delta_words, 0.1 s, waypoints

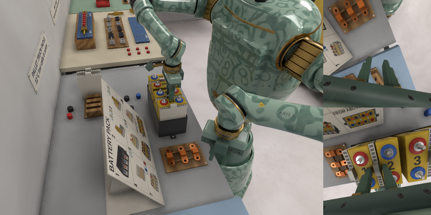R 40 596 725, -2 100 -1, -23 1 97, 26. L 170 558 387, -1 100 0, 90 0 -44, 26. Base. Camera 772, 1 68 74, 100 -1 0

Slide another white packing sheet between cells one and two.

R up 30 tipright 1 open 1 L left 1 B500500499
